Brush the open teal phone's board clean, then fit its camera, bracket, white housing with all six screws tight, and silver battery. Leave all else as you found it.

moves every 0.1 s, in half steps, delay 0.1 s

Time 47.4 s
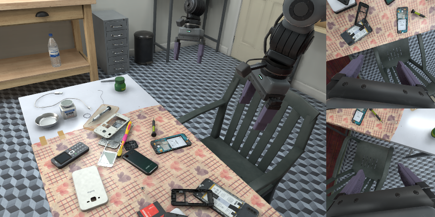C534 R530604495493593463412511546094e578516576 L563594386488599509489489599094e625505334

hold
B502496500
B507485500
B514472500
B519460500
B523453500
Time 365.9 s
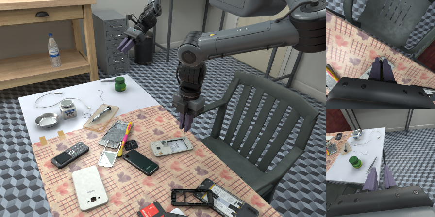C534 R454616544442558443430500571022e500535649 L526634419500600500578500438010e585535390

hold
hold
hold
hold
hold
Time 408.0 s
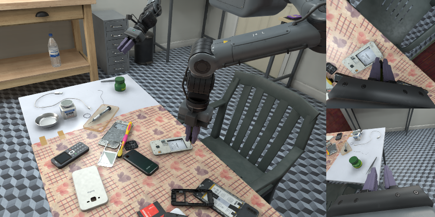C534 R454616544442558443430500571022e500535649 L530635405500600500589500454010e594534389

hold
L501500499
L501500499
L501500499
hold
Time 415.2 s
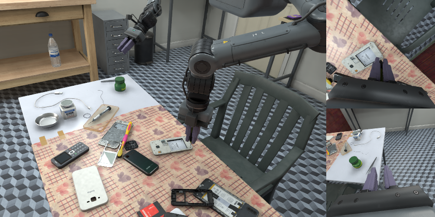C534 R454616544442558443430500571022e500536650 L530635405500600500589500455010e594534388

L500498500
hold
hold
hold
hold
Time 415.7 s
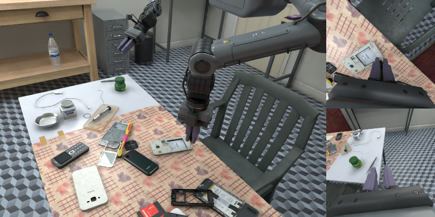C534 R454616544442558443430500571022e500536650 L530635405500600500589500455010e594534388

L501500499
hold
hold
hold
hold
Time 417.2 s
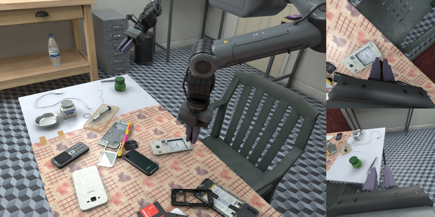C534 R454616544442558443430500571022e500536650 L530635405500600500589500455010e594534388

L500502500
hold
hold
L500500500
hold
L501500499
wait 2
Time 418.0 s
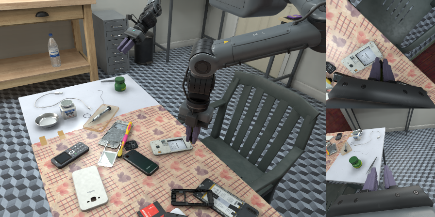C534 R454616544442558443430500571022e500536650 L530635405500600500589500455010e594534388

hold
hold
hold
hold
hold
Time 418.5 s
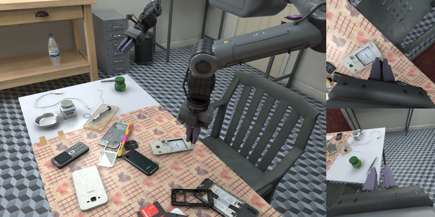C534 R454616544442558443430500571022e500536650 L530635405500600500589500455010e594534388

hold
L500502500
hold
hold
L500502500
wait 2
L501504501500548500500
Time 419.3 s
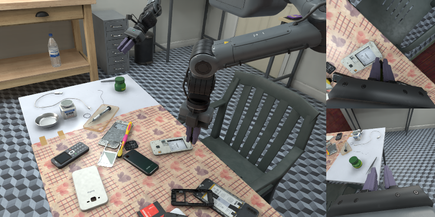C534 R454616544442558443430500571022e500536650 L530635405500600500589500455010e594534388

L501506501500598500500
L500506503500616500500
L500506503500618500500e492490500
L500506503500618500500
L500506503500616500500
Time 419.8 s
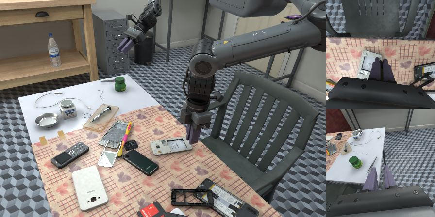C534 R454616544442558443430500571022e500535649 L530635405500600500519500402010e593532388

L500506503500616500500
L501506504500618500500e493486498
L501506504499618501500
L501506504500618500500
L501506504500618500500
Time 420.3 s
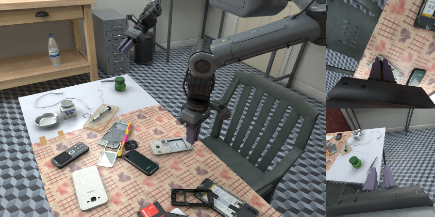C534 R454616543442557443430500571022e500535649 L530635405500600500420500440010e592529388

L501506504500618500500
L503506503500618500500e494490500
L503506503501618499500
L503506503501616499500
L503506503500616500500e492484500
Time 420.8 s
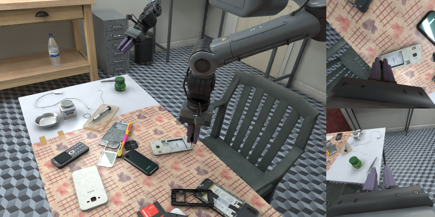C534 R454616543442557443430500571022e500535649 L530635405500600500411500545010e591527388

L503506503500618500500
L501506501501618499500
L501506501501618499500
L501506501500618500500
L501506501500618500500
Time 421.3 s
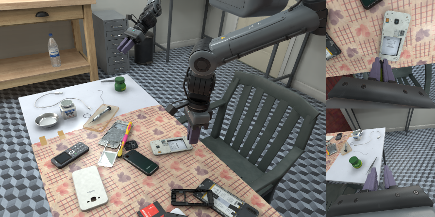C534 R454616544442557443430500571022e500535649 L530635405500600500490500599010e589524388

L501506501501618499500
L501506501501618499500
L501506501500616500500e503506500
L501506501500618500500
L501504501500610500500
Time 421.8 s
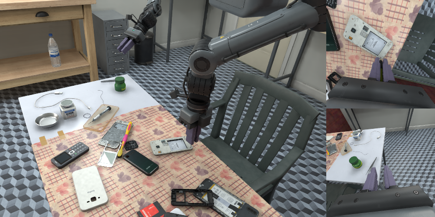C534 R454616544442557443430500571022e500536650 L530635404500600500585500553010e588523388

L501506501500568500500
L501506501500524500500
hold
hold
L501500501
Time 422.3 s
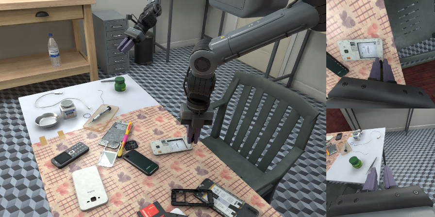C534 R454616544442557443430500571022e500536650 L530635404499600500600501503010e588522388

L500496500500492500500
L499496499500450500500
L499498499500406500500
L501500499500388500500
L501500501500386500500
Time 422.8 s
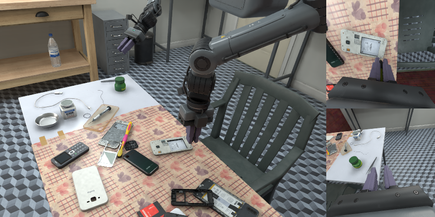C534 R454616544442558443430500571022e500536650 L530635404500600500587500550010e590524388

L501500501500386500500
L500500500500384500500e503506500
L500500500500384500500
L499500501500384500500
L501500501500384500500
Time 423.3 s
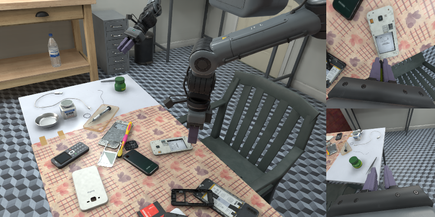C534 R454616544442558443430500571022e500535650 L530635405500600500495500600010e591527388

L501500501500384500500
L501500501500384500500e503506500
L499500501500384500500
L497500500500384500500
L500500500500382500500
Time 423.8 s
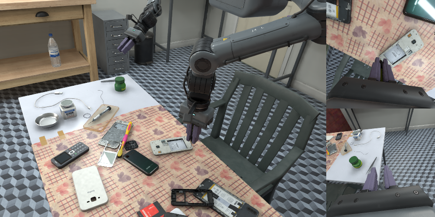C534 R454616544442558443430500571022e500536650 L530634405500600500408500539010e592530388

L500500500500384500500e506506500
L499500501500384500500
L497500500500384500500
L497500500500384500500
L500500500500384500500e503504500
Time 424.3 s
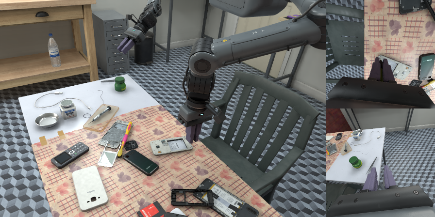C534 R454616544442558443430500571022e500535649 L530634405500600500424500435010e594533388

L500500500500384500500
L499500499500384500500
L500500497500384500500
L501500499500384500500e506504500
L501500499500384500500
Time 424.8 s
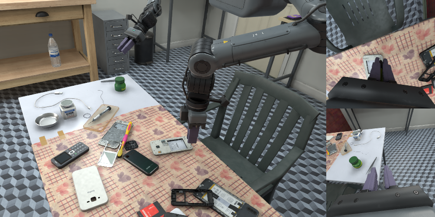C534 R454616544442558443430500571022e500535649 L530634405500600500525500403010e594535389

L499500499500382500500
L500502500500392500500
L500504500500434500500
L500504500
L501504501
